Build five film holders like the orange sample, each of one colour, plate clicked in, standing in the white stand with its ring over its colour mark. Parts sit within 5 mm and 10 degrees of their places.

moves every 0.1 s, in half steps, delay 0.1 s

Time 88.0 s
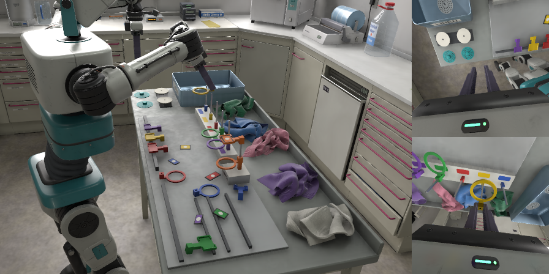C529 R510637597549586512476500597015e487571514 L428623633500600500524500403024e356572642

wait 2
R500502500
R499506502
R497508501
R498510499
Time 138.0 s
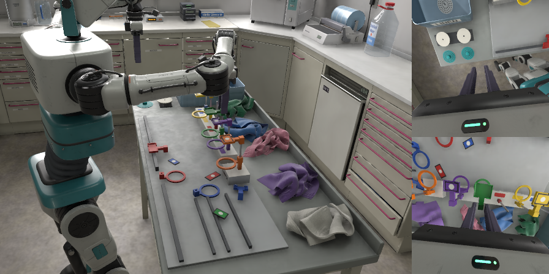C529 R519642555501600500477500597024e506584481 L428623633500600500524500403024e356572642

R469430454499498502500
R453446423499496506540
R449472402500494507500e504492403
R452494390499492509500e500502395
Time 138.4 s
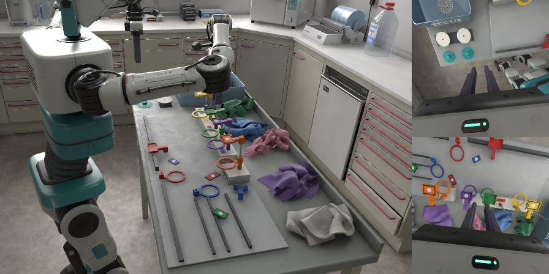C529 R511629543500600501474499597024e506578472 L428623633500600500524500403024e356572642

R457512384497492510500
R466522382498494508500
R476532381499494509500
R482540382498492511500
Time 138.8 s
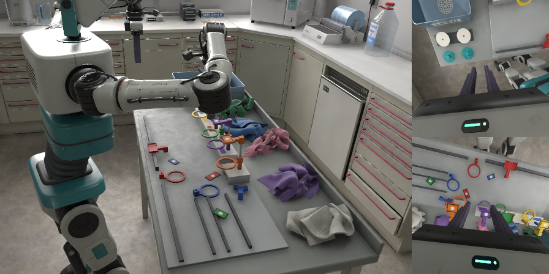C529 R503631518495600501470498595064e505581448 L428623633500600500524500403024e356572642

R491544383497492510500
R499548385497494510500
R506550387498494508500
R512552391498492508500
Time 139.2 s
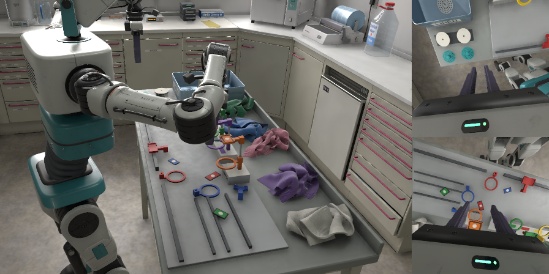C529 R502641493488599500465496594064e495588424 L428623633500600500524500403024e356572642

R520556393498492508500
R526560397498494508500
R532562400497494505500
R536564408497494505500
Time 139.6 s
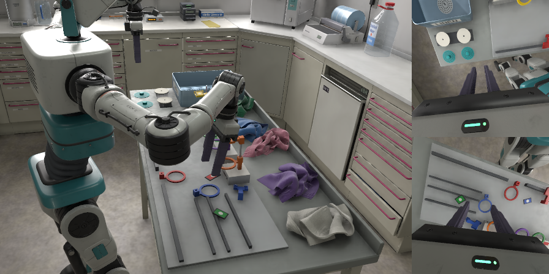C529 R508655467482598498460495591064e479592406 L428623633500600500524500403024e356572642

R535566421498496503500
R531562440
R520546466
R510526487
